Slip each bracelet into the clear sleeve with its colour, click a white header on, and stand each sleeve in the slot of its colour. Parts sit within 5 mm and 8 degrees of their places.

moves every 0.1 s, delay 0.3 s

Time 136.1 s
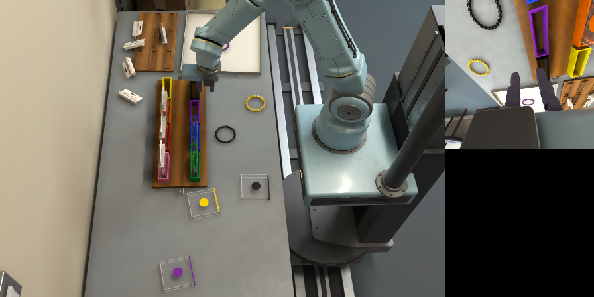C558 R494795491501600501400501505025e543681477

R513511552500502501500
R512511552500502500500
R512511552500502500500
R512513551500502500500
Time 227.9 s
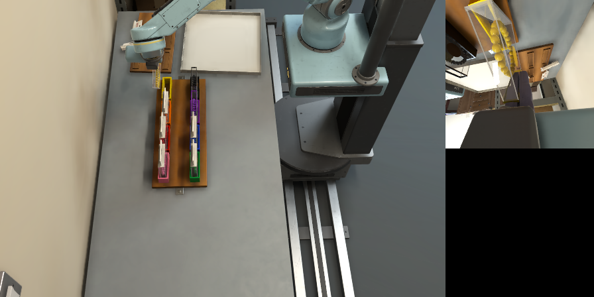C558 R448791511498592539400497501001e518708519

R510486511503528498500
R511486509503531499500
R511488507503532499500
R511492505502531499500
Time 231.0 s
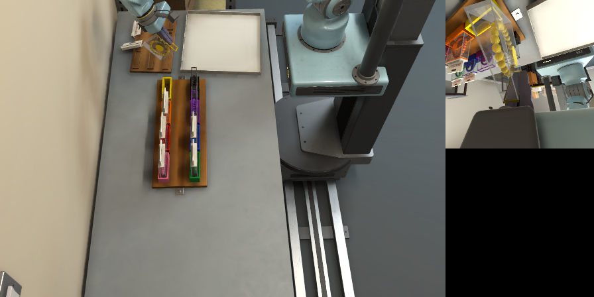C558 R461779518550584478539501592001e513709528

R497503492491529493500
R497505489488527493500
R496505489486526493500
R496506489485526493500
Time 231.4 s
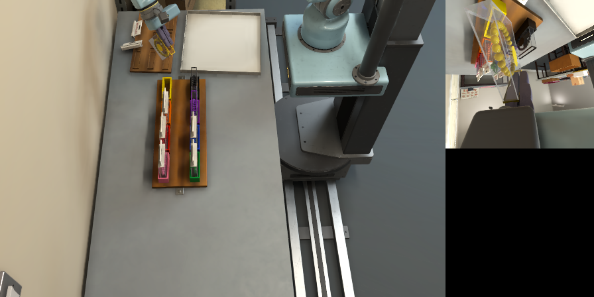C558 R461780515540576449578502563001e514708527

R496508487483523493500
R497509484481520494500
R498511482480516496500
R499512481480512497500e489515499
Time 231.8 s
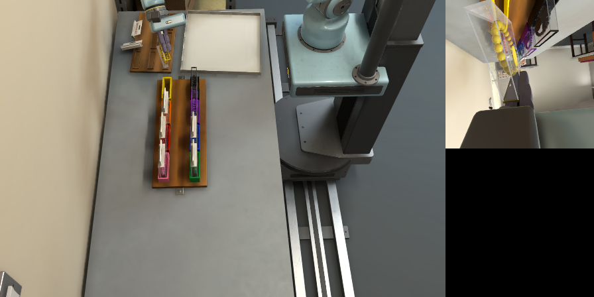C558 R459782510521559422596502528001e513709527

R499511485483509498500
R499509488487506499500
R500504494493503499500
R500502498
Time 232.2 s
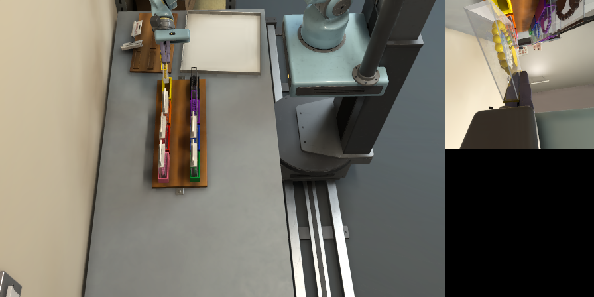C558 R458787503505533406600501506001e509714527

hold
hold
R500502498499500500500
R501504497
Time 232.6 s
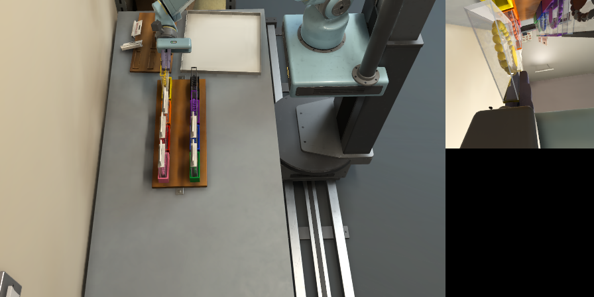C558 R458789500501524403600500501001e508716528

R501505497
R501505497500499500500
R501506498
R500508500
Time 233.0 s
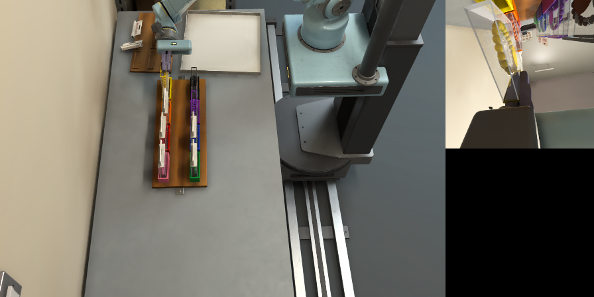C558 R458790499501523403600500501001e507717527

R500509500
R500509500
hold
R500502500
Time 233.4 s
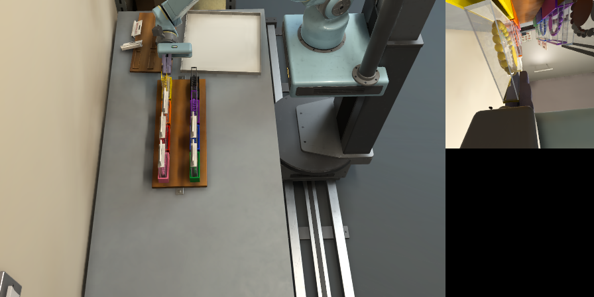C558 R458793499502523403600500502001e506719527

hold
hold
R501505500
R501510500
R501512500
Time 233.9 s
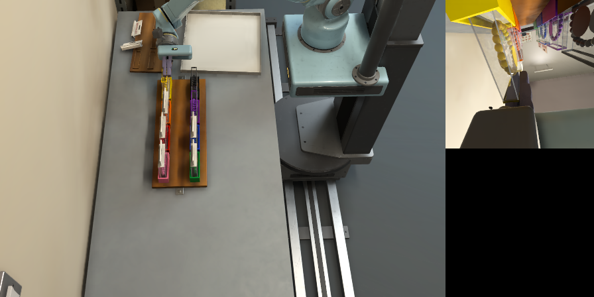C558 R458795499502523403600500502001e505720527

R501511500
hold
R500502500
hold
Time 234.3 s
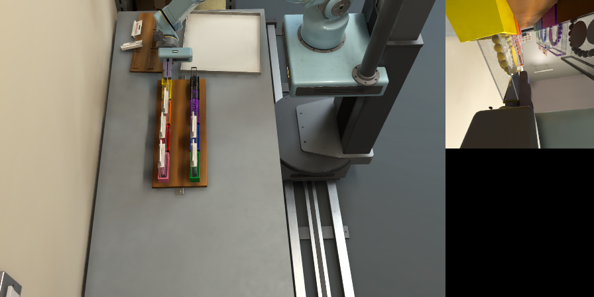C558 R458799499502523403600500502001e503723527

hold
R500501500500500500510
R501501500500500500507
hold
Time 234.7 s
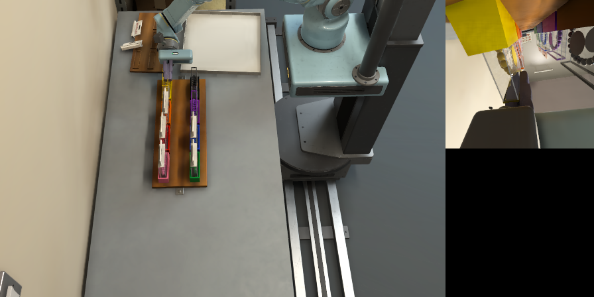C558 R458800499502523403600500502001e503723527

hold
R500498500500499500500
R500495500
R499489500
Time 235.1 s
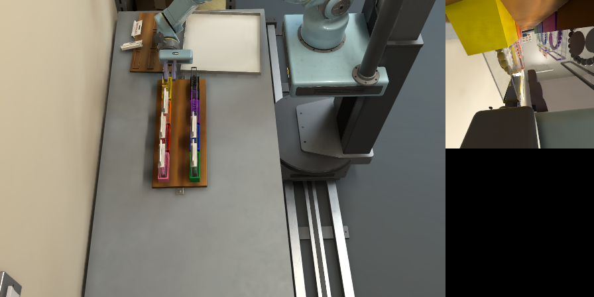C558 R458800499501523403600500501013e503723527

R500483500
R500478499e509486498
R500476499e510485497
R500478497505498505487
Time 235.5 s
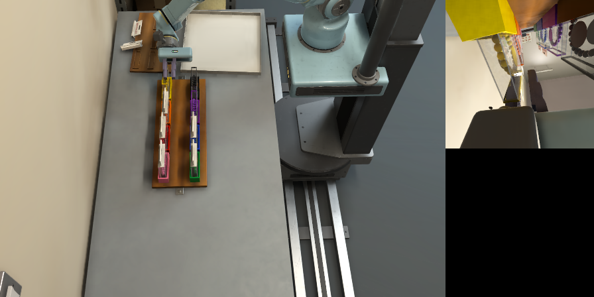C558 R458795499502523403600501502013e505720528

R500483493512495515500
R500489487519492523500
R499494485522489526500
R499495486523486526500
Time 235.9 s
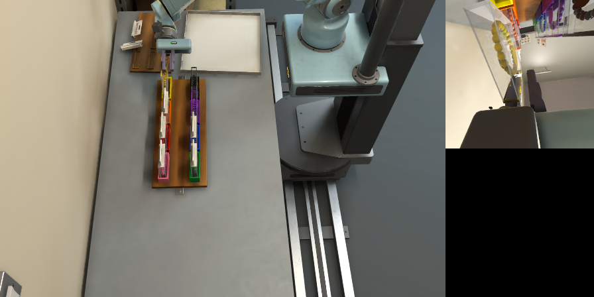C558 R458786498503532405599510506002e511713524

R499496487524483525500
R499496486525481523500e526495473
R499497486524480521500e525498473
R499497486524478519500e522500477
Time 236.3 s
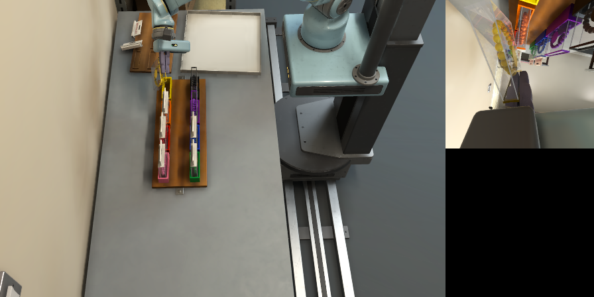C558 R458784492503563423585539535001e523706514

R499496487524476517500e519502479
R500497488524475515500e516506479
R500498488524473513500e513509479
R499498488524473510500
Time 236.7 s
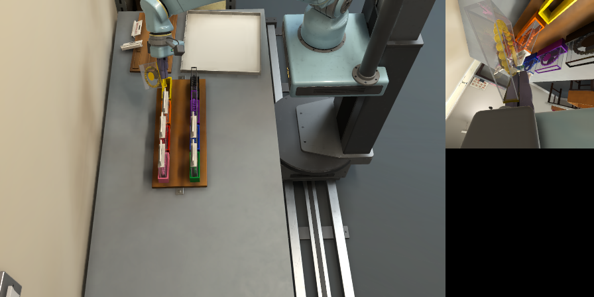C558 R457782486502587452554540574001e532707503

R499498489523474507500
R500500490519479504500
R500502493513485502500
R499503497508491501500
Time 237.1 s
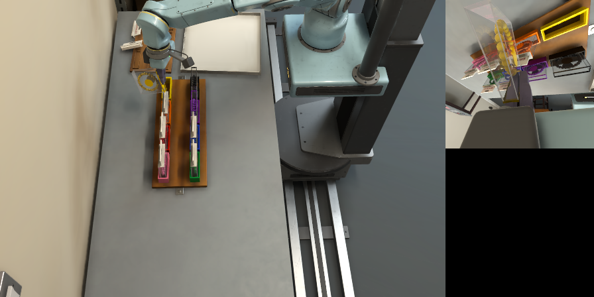C558 R457781481500599486514513598001e536711495

R500501499
hold
hold
hold
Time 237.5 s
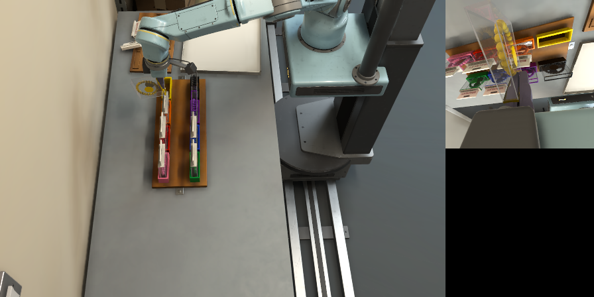C558 R457782479500600500498500600001e536714492

R502508501
R503515503500500499500
R504517502
R504519500
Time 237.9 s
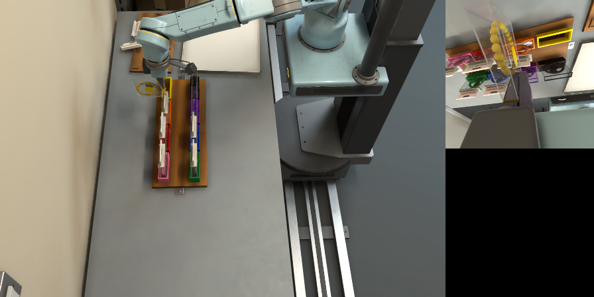C558 R457783479500600500499500600001e536714492

R504520496
R502521495
R501521496
R501522498
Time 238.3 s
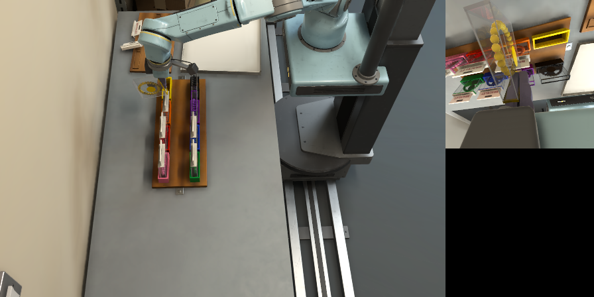C558 R457785482499600500499500600001e536714492

R501522499
R501522500
R500522501
R500522503
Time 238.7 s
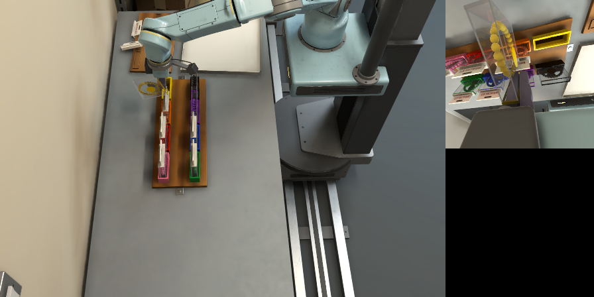C558 R457786482499600499499501600001e536714492

R500517503e499509494
R501511502
R501502502
R500494502
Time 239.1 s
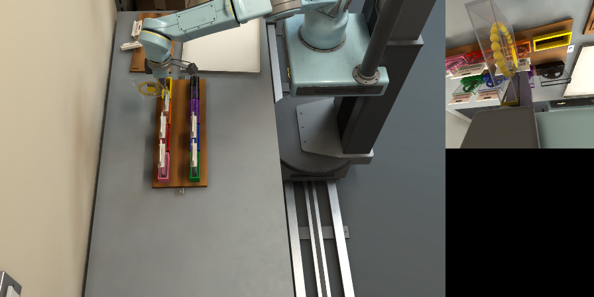C558 R457787483500600498498502600001e536715492

R500488502
R500486501
R500492500
hold
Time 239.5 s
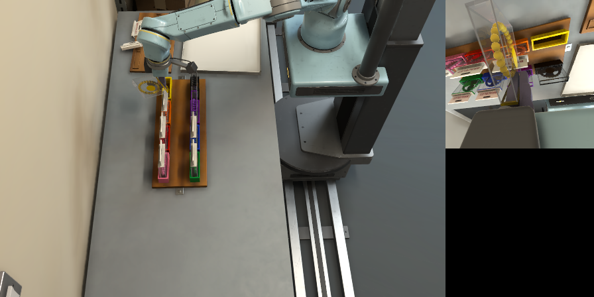C558 R457784483500600500498500600001e536714493

R500500500
hold
R500500501500501499500
R501497508499506496500
R502494517499512492500
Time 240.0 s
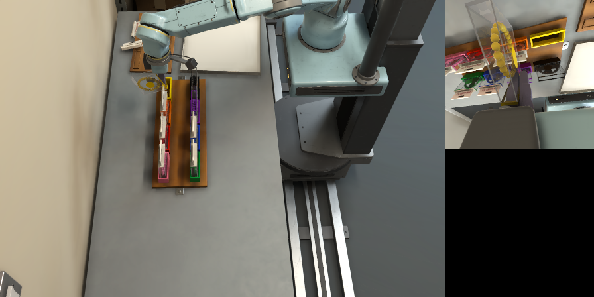C558 R457782483500600500499500600001e536713493

R503492525497517488500
R504493527496521486500
R503495527494524484500
R503498525492525482500e477503520
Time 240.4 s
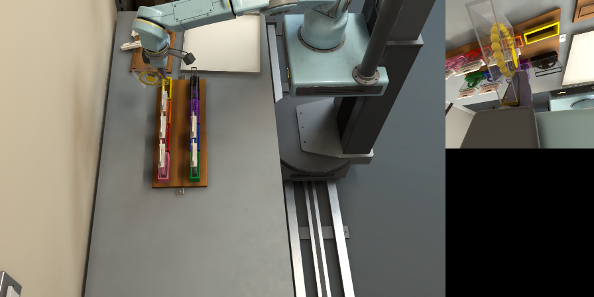C558 R458780490511599497515501599001e532712498

R502501524490525482500
R502502522490525482500
R502502519489525483500
R500503516488526485500
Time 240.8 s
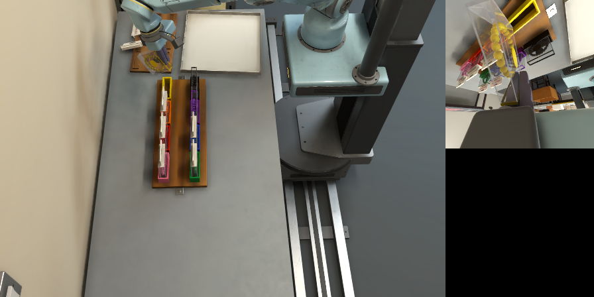C558 R459779501531592478551504586001e523712506

R500505508487526488500
R499506503486525490500
R498507499485525491500e495505501
R497507497485525492500
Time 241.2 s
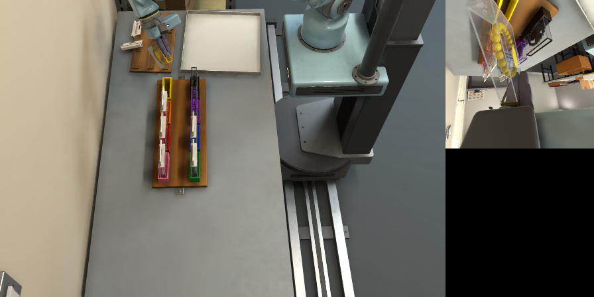C558 R460780507536578448580503559001e517712515

R498509493485523494500
R498511491484521495500
R498513487483517495500
R499513485484512497500
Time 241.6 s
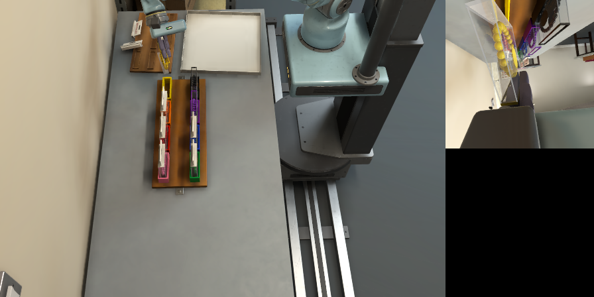C558 R459783506519559422597502525001e515714515

R500512486487508498500
R500509488489506499500
R499505494
R500502499498501500500
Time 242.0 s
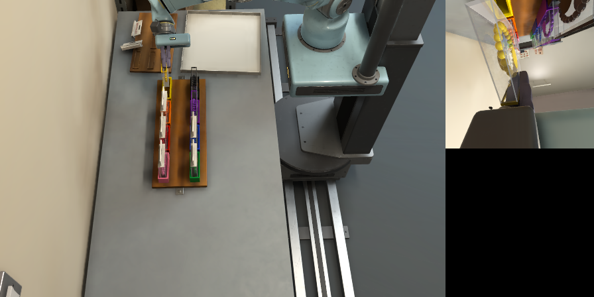C558 R459789500505539408600500505001e512719514

hold
hold
R500504498
R500507497501500499500
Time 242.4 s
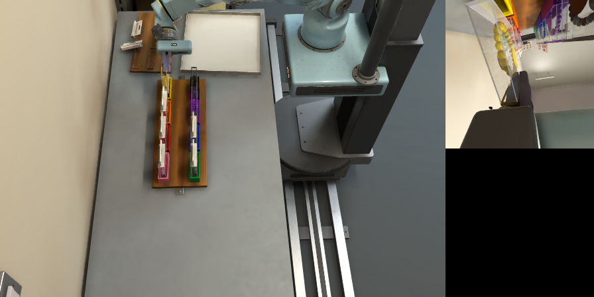C558 R458790498502533406600500502001e511720514

R500509497e499508494
R500508499e499508495
R500509500
R500508501
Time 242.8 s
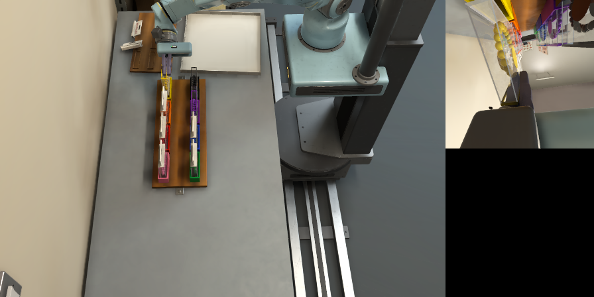C558 R458792497502534406600499502001e511722513

R500505500
R500503499500500500500
hold
R501500499
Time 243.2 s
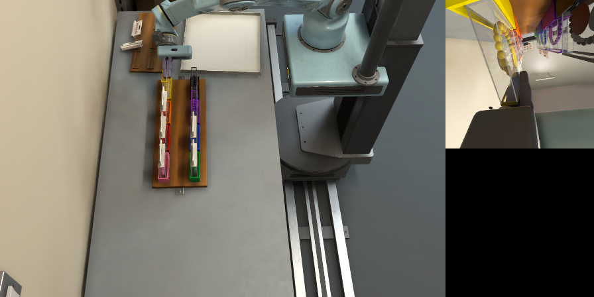C558 R458795498502534406600500502001e510724512

R501501499
R501505499499500500500
R500509499
R500512499
R500511499
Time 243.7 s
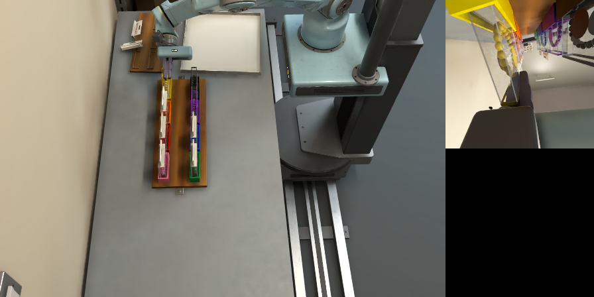C558 R458796498502535406600500502001e510725512

R500506499502500500500
R500502499506500500500
R501500499510500500500
R501501500513500500500
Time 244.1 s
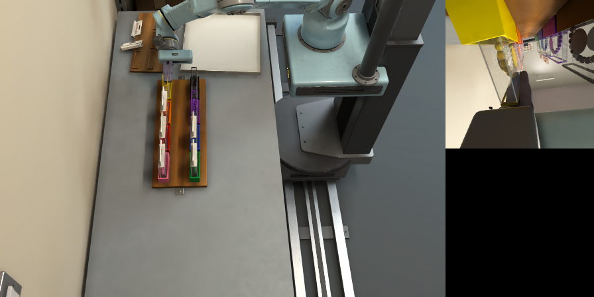C558 R458801497502534406600500502001e509728512

R500502501515500500500
R500502501518500501500e517504475
R501502501520499501500
R501501501520499501500
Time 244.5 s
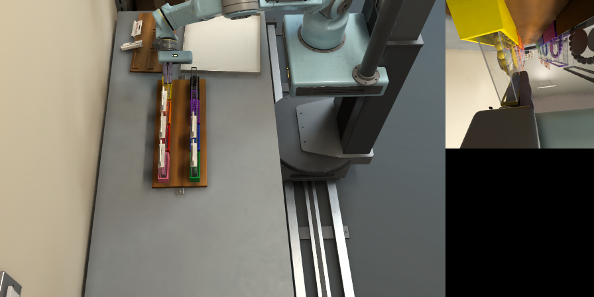C558 R458801497502547411600500502001e513727505

R501501500520499500500
R501501500519499500500
R501502500517500500500
R501502499516500500500
